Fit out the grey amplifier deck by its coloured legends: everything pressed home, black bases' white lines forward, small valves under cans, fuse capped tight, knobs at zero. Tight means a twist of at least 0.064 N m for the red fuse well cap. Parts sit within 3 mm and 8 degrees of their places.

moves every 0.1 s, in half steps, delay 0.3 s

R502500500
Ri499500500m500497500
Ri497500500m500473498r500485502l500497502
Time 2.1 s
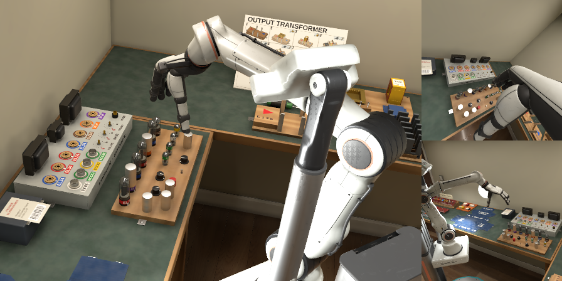C535 R487695553500600501449499586136t521485675i530648677m506649678r482650673l460647646e583643456

Ri494500500m501438479r501441491l502469509
Ri493500499m502425446r502417458l509424494
Rm503448440r503433425l510416454
Rm502480460r502472437l506449436
Rr501496469l501488453
Rm500499491r501500493l500502480
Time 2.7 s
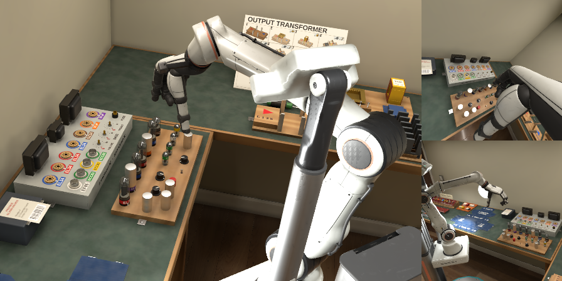C535 R488695553500600501449499586109t521484675i524647677m507582651r483585658l464605654e583643456

Rr500500497l501500495
Rr500500498l501500497 B501498502
Rl501501498 B502492508
B504483517
B507475526
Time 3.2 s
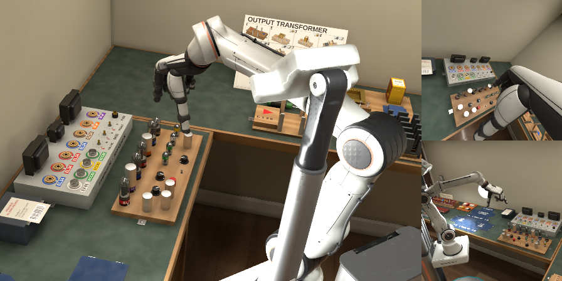C535 R487695553500600501449499586097t521484675i522643678m509562607r486557595l469555587e583643456

B509467533
B511460540
B513454547
B516449553
B517445557
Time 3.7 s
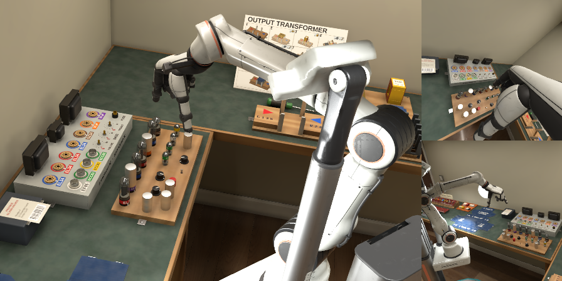C535 R488695554500600501442499582097t521484675i522643678m509562606r486557594l470555585e591643464

B518441561
B520436566
B520435566
B520435567
B521434570
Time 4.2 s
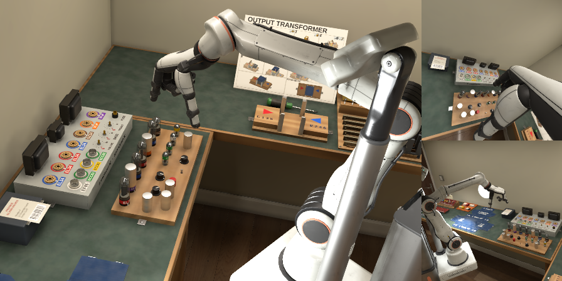C535 R489695557500600501427499568097t521484675i522643678m509562606r486557594l470555585e608643491

B521436566
B520437565
B519440562
B517445557
B515450551
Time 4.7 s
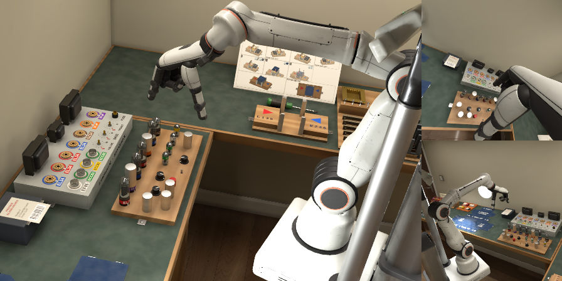C535 R490695562500600501412499547097t521484675i522643678m509562606r486557594l470555585e622643529

B513455547
B511462540
B508469532
B506476525
B504484516
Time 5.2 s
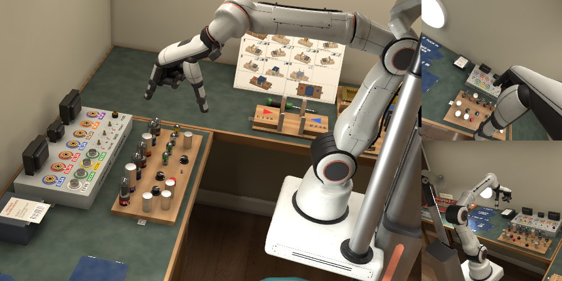C535 R489695567500600501404499527097t521484675i522643678m509562606r486557594l470555585e626643561

R500498498 B502493507
hold
hold
hold
hold
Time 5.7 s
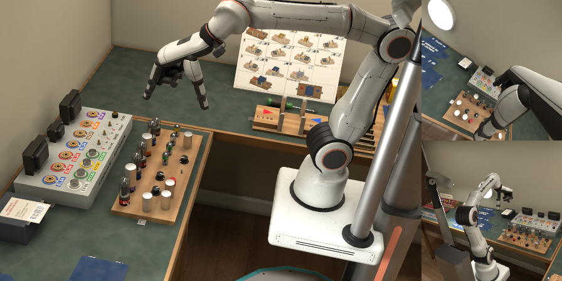C535 R489695568499600500402499519097t521484675i522643678m509562606r486557594l470555585e625643574

R503512508500506500500t500501500i500501500
R505528513502510500500t500506501i500495500
R508542519502514500500t500511501i500490500
R508548521502520500500t500515501i500488500
R509558525504522500500t500513501i500489500
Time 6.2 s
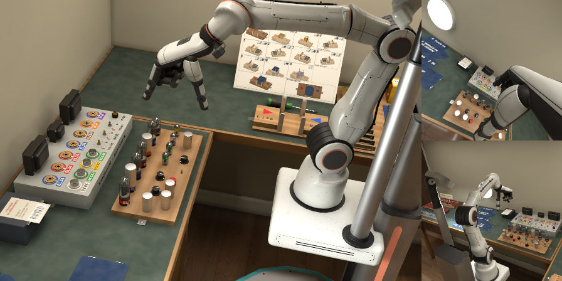C535 R489696568500600501402499521097t521485675i522643678m509562606r486557594l470555585e625643574

R509564527504524500500t500512500i500488500
R511568529504526502500t500511500i500489500
R511572529506526501500t500510500i500489500
R513574530506528501500t500510500i500489494
R510572531506528501500t500509498i500488487
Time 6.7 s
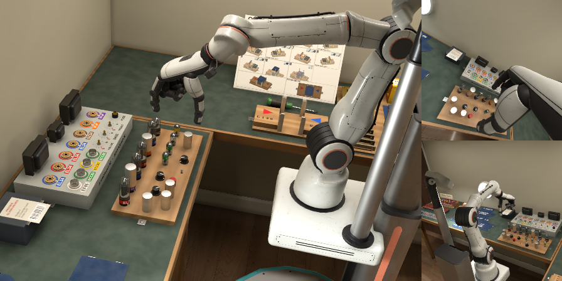C535 R491710574500600502408499539068t522504677i522625678m509562606r486557594l470555585e627644574

R510574531506528501500t500509495i502488480
R511574529504526500500t500509489i502490485
R510574531504526500500t501509484i502490493
R510574531506528501500t500505489i501490499
R511572529506528501500t501506490i501489500
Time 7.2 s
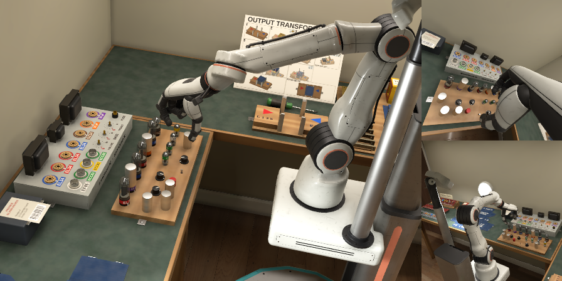C535 R494731583500600506421496561040t522521675i523603664m509562606r486557594l470555585e623643574

R511572529504528500500t501510494i500494500
R510572531504528500500t501510496i500496500
R510572531506526501500t501508499
R511568529506524501500t501507500
R509564525504524500500t501500499i501497498l500500499
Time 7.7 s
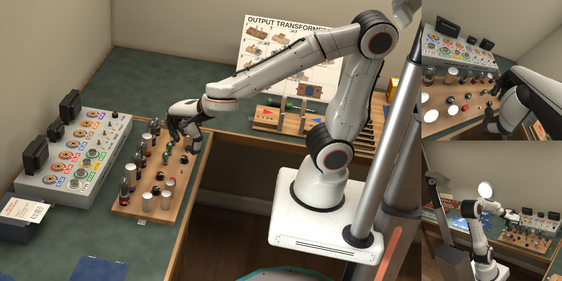C535 R496753592502600509442493581017t523537655i525588657m509561606r486557594l470555585e606640572

R507556523504520500500t501507496i502489495m500501497r500501497l500500497
R508550519504516500500t500502500i500499500m500501500r500501500l500500499
R506538513502512500500t500501501i499502501m500500501r500500501l500500501
R503526506502506500500t501507498i501496498m500500499r500500499l501500499
R502514504t500502501i500502501m500500501r500500501l501500501
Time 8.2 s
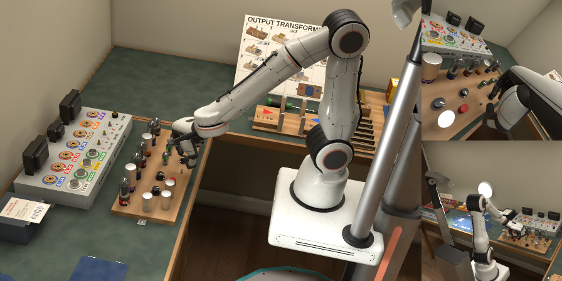C535 R499770598504599512459491591008t525544653i526583655m509562605r486557593l470555584e592641571

Rm500500501r500500501
Rt499497502l500500501
hold
hold
hold
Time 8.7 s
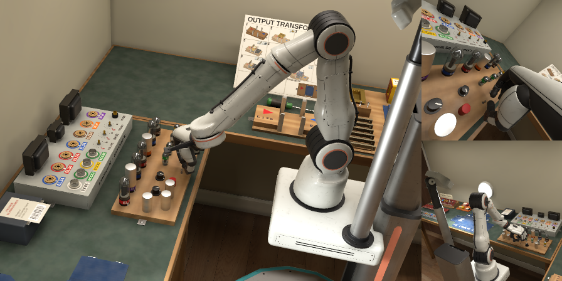C535 R499777600504599513464489593003t525549654i526585656m509562605r486557594l470555585e585642570

R500512502
R498524502498500502500
R498530502
R500530502
R500526502
R502518500
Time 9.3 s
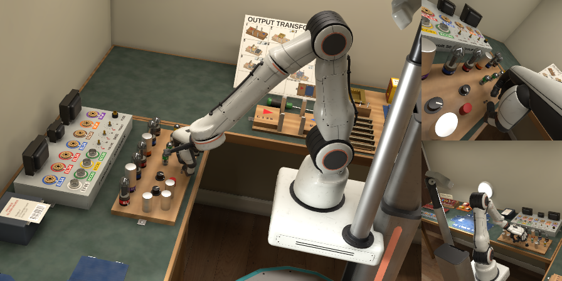C535 R499779601504599513465490593006t524547655i526586657m509562606r486557594l470555585e583643570

R502508500
hold
hold
Rt500506501i500495500
hold
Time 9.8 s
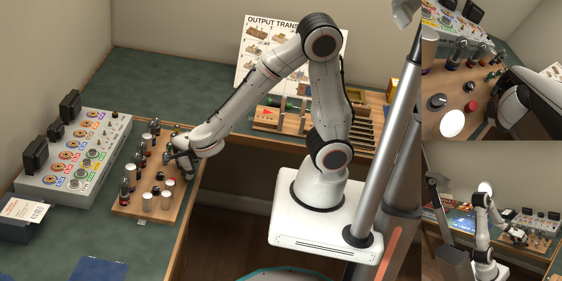C535 R498785601504599512464490593005t524548654i526586657m509562606r486557594l470555585e577644570

Ri500495500
Rt500503500i500495500
Ri500495500
R502500502t501503500i501495500
Rt500500499i500498499r500500499
R502498500t501502498i501497498m500500496r500500496l501501497
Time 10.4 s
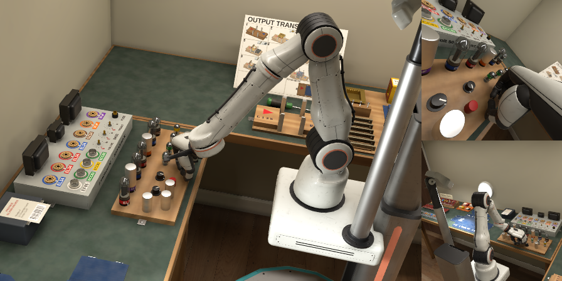C535 R498785601503599512465490593000t524554655i526580657m509562605r486557594l470555585e577644570

R502492498l501501496
R502480500t501503499i501497499m500500495r500500496
R502468500i500497499m500500495r500500496l501501496
R500454502t500503499r500500496
R498434504m500500496r500501496l500501497
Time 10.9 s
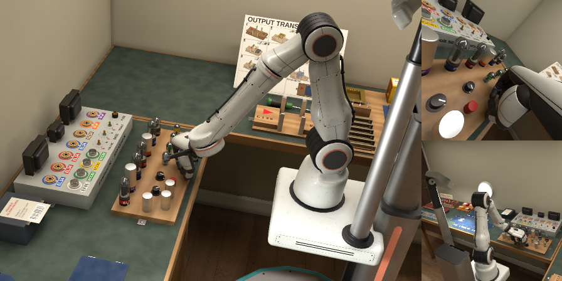C535 R498785601504599512464490593000t524554654i527578657m509562602r486557591l470556582e578644570

R495420507m500500496r500501497l500501497
R481420520500496500500
R465428536500490500500m500501498r499502498
R445450554500486500500
R434476566500484500500
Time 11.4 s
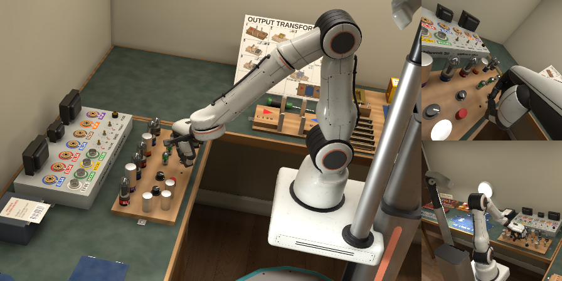C535 R497767602503599512464490593000t524554654i526578657m509562594r486558584l470558576e593641571

R424494575502482500500
R424502575502482500500
R427504574502482502500
R426502576502482504500
R424502575502482504500
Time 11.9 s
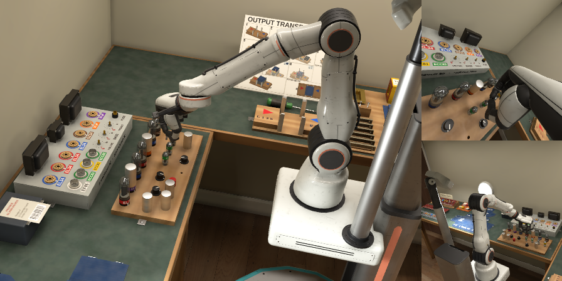C535 R482758617503599512452490587000t524554654i526578657m509563593r486559583l469558576e588642573

R424502575502482504500
R424502577502480504500
R424502575502480504500
R424502575503482504500
R424502575503482504500
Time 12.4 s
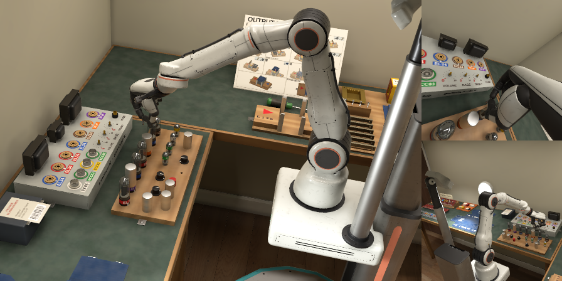C535 R461759637501599512438491578000t524554654i526578657m509563593r486559583l469558576e571647581

R434504566502484504500
R445508556502486504500
R468520532502492504500
R488526513
R498518502
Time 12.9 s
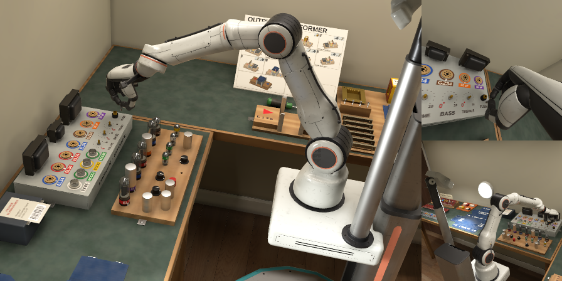C535 R441760658499599513425491566000t524554654i526578657m509563593r486559583l469558576e556657593

hold
hold
R502500498
hold
R502502500
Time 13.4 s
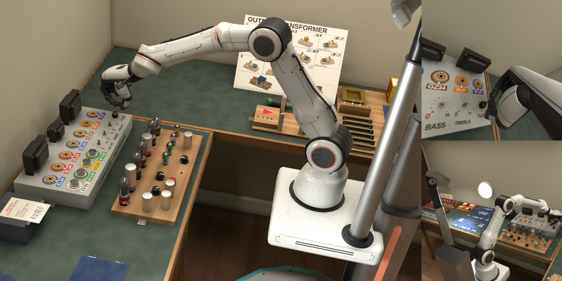C535 R436765662497599513423489563000t524554654i526578657m509563593r486559583l469558576e552661596

R502502500
R504504500
R504504500
hold
hold
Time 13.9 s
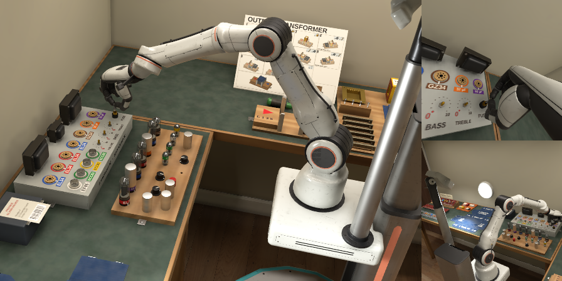C535 R436765662497599513423489563000t524554654i526578657m509563593r486559583l469558576e552661596

hold
hold
hold
R502496498
hold
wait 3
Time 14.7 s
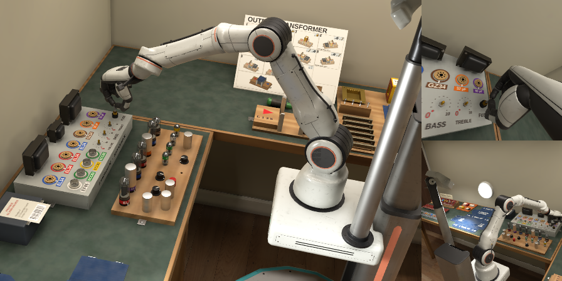C535 R436766662497599513423489563000t524554654i526578657m509563593r486559583l469558576e552661596

R504498498
R504500500
R502502500
R502506500
R502506498
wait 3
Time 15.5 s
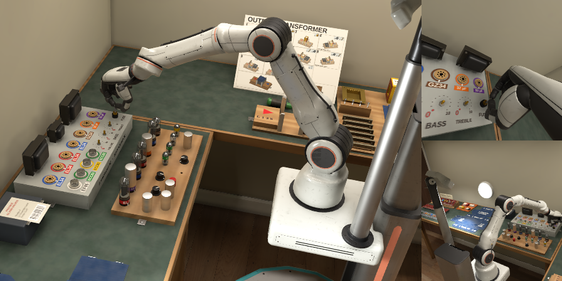C535 R436767663497599513423489563000t524554654i526578657m509563593r486559583l469558576e552661597

R502506500
R502512500
R502514500
R502510498
R502506498
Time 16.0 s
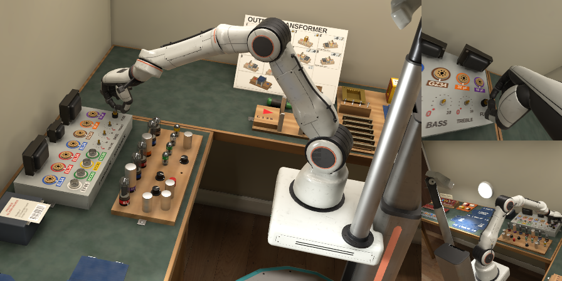C535 R436768662497599513423489563000t524554654i526578657m509563593r486559583l469558576e551661597

hold
hold
Rt500502500
R502496500t500501500i500499500
Rt500499500i500501500l500500501
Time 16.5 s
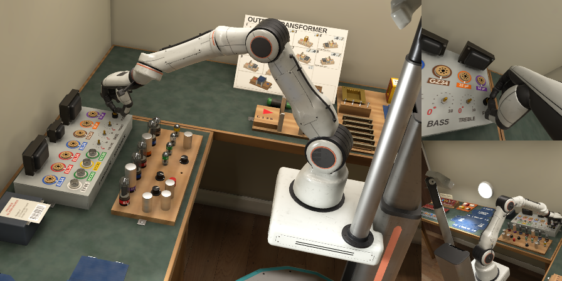C535 R436771662497599513423489563000t524554654i526578657m509563593r486559583l469558576e550662597

Ri500501500l500500501
Rt500498499i500502499l501500500
R502494498t500497500i499503500l501500499
R502478498t500494500i499507500m500500502r500499502l501499501
R500462498t500496500m500499507r500497504l501498504
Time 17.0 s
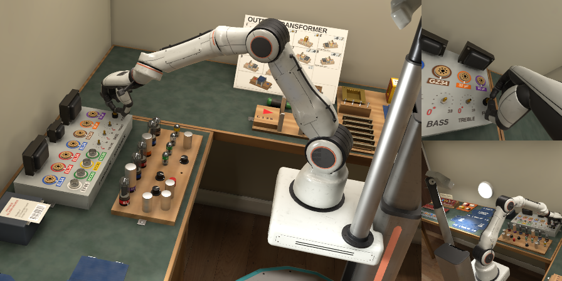C535 R436770663497599513423489563000t524553655i526579657m509563593r485560583l469558576e550662597

R500458500m500499507r500497505l501498505
R502466500m500500507r500498505l501499506
R502478500m500499504r500500503l501499503
Rm500500503r500500503l500500503
Rm499500503r500500503l500500502
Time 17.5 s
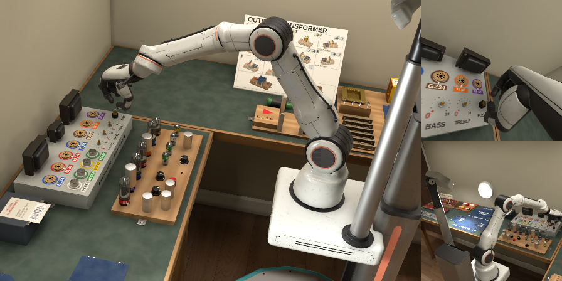C535 R436763662497599514423489563005t524548654i525587657m509562600r486556588l470556580e552660596

hold
Rr500501502
hold
hold
hold
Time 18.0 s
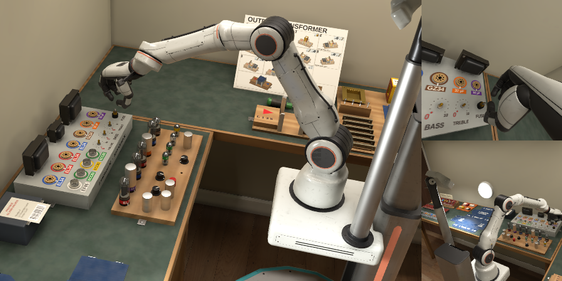C535 R436762662497599513423489563005t524548654i525587657m509561605r486556593l469555584e553660596

hold
hold
hold
hold
Rt501496505i499505506
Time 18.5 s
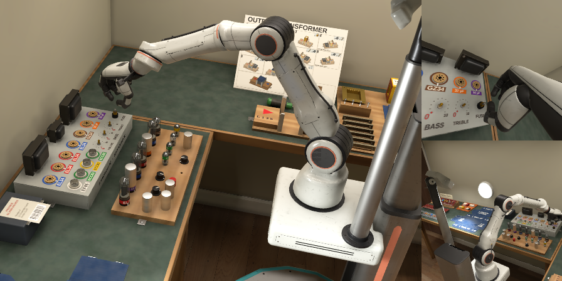C535 R436762662497599513423489563005t524548654i525587657m508561605r486557594l469556585e553660596

Rt500481517i496522518
Rt500459522i496545520
Rt498448514i498550509
Rt499458503i501533500
Rt498478498i501515498
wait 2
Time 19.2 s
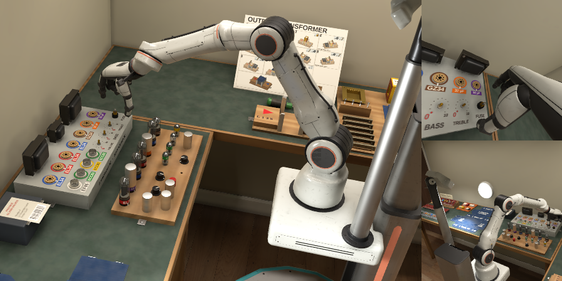C535 R436762662497599513423489563082t523498678i521640678m508561605r486557594l469556585e553660596

R504480497500498500500t500504501i500498501
R507460493500496500500t500509501i500493501
R517446480498490500500t500514501i500488501
R529448461498482498500t499513500i499488500
R543466443498474498500t499512500i499489500
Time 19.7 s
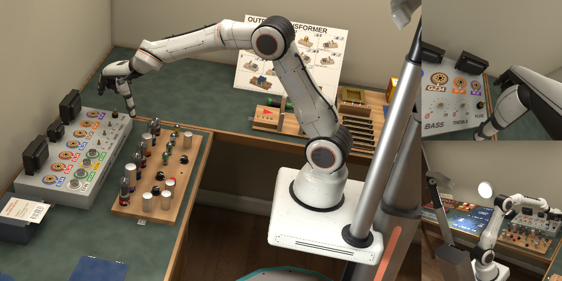C535 R437759662496599514422489562095t522487676i522645677m508561605r486557594l469556585e554659596

R551488430496468500500t500513500i500488500
R553502428496466500500t500514500i500488500
R550502434496466498500t500512500i500489500
R550504434494468497500t500510500i500488500
R550504434494468497500t500510500i500488500
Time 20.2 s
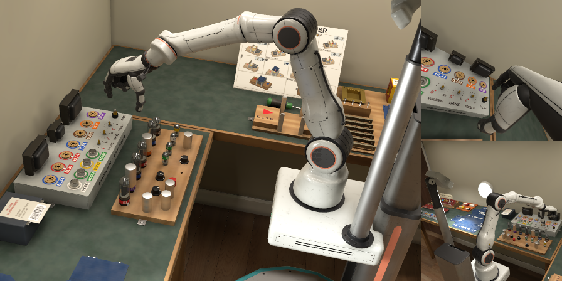C535 R446751648494599512411490543062t521509677i521624678m508561605r486557594l469556585e566650590

R551504430494466497500t500509500i500488500
R551502430494466497500t500509500i500488500
R555502426494464497500t500509500i500489500
R555502428494464497500t500510500i500494500
R555504426492464497500t500503499i500494499
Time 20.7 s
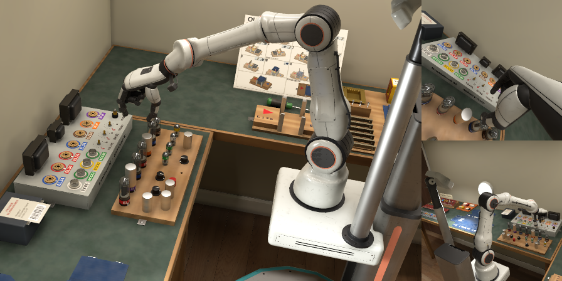C535 R460752630493599509401492514036t521526677i521605678m508561605r486557594l469556585e579644584

R555504426492464497500t501517496i502479495m500501497r500500497l501500497
R555504426494464497500t500502500i500498500m500501500r501500500l501500500
R553504428495464495500t501511498i501491498m500500499r500500499l501500499
R553506426495464495500t499494502i498510502m500500502r500500502l500500502
R555506426495464495500i499507501l500500501
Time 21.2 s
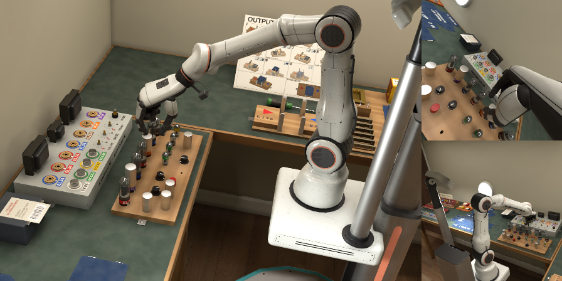C535 R474752609492600504402493480010t522542675i523586676m509562603r486557592l470556583e591641578

R550520434495466495500
R545540441494470497500
R531558457496478498500
R519568474496488498500m499500500
R509562489496494498500i500501500
